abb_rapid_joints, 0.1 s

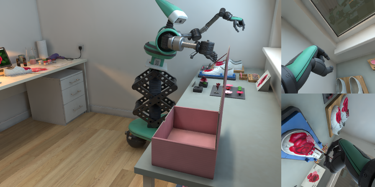R joints 97 29 -96 129 26 -97 15, 483 -44 117, 62 -60 -50, 56 79 -26, 0, tips 19 36 105, 20 53 109, 6 45 63, -10 43 56, -22 42 51. L joints 99 25 -48 82 38 -86 37, 699 126 365, 35 0 -94, -94 1 -35, 13, tips 15 -27 124, 15 -67 125, 6 -43 74, -10 -40 66, -21 -39 60. Torso joints 166. Base. Camera 51 -1978 519, -10 94 -34, 99 10 -2
T_ROB_R: MoveAbsJ [97.3,29.2,-95.7,128.9,25.5,-96.8,15.5], vmax, fine, tool0;
T_ROB_R: g_MoveTo 0.0;
T_ROB_R: Set_thumb [18.7,35.8,105.5];
T_ROB_R: Set_index [20.2,53.4,109.3];
T_ROB_R: Set_middle [6.3,45.4,62.7];
T_ROB_R: Set_ring [-9.9,43.4,55.6];
T_ROB_R: Set_little [-21.7,41.5,50.5];
T_ROB_L: MoveAbsJ [99.2,25.2,-48.2,81.9,37.8,-85.8,36.7], vmax, fine, tool0;
T_ROB_L: g_MoveTo 13.5;
T_ROB_L: Set_thumb [15.3,-26.6,123.8];
T_ROB_L: Set_index [15.1,-66.6,125.3];
T_ROB_L: Set_middle [6.4,-43.4,73.8];
T_ROB_L: Set_ring [-9.9,-40.0,66.2];
T_ROB_L: Set_little [-21.1,-39.3,59.5];
Set_torso [165.9];
Set_base [0.0,0.0,0.0];

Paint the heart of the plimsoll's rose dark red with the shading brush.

T_ROB_R: MoveAbsJ [97.1,25.2,-90.3,118.9,31.6,-96.4,15.1], vmax, fine, tool0;
T_ROB_R: Set_thumb [19.3,41.7,102.7];
T_ROB_R: Set_index [20.6,46.6,104.6];
T_ROB_R: Set_middle [6.3,45.5,62.8];
T_ROB_R: Set_ring [-10.0,43.6,55.4];
T_ROB_R: Set_little [-21.3,41.5,50.5];
T_ROB_L: MoveAbsJ [99.2,25.1,-48.2,81.7,37.8,-85.7,36.7], vmax, fine, tool0;
T_ROB_L: g_MoveTo 13.7;
T_ROB_L: Set_thumb [15.3,-26.7,123.8];
T_ROB_L: Set_index [14.8,-66.8,125.7];
T_ROB_L: Set_middle [6.4,-43.6,73.2];
T_ROB_L: Set_ring [-9.9,-39.9,66.2];
T_ROB_L: Set_little [-21.6,-39.3,59.4];
Set_base [0.0,-0.1,0.0];
